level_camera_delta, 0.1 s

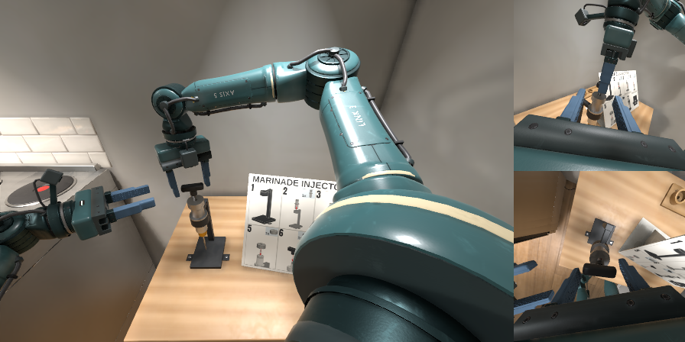R -166 290 397, 1 100 -1, 83 0 56, 69. L -255 281 345, 80 9 59, 60 -1 -80, 50. Base. Head -49 32. Camera 1352, 0 52 85, 100 0 0

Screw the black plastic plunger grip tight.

R500500500500447500500 L500500500 B500500500
